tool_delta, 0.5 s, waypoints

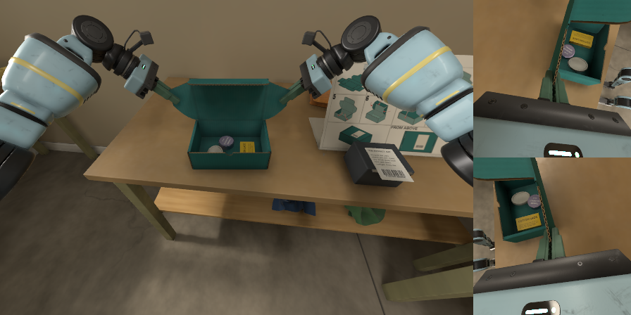R 142 269 480, -65 75 15, 9 -11 99, 3. L -183 268 480, 65 74 15, 10 11 -99, 3. Base. Head 0 48. Camera 438, 0 74 67, 100 0 0

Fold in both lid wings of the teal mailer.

R501487500489499523497 L501513500512499477497 B500500500
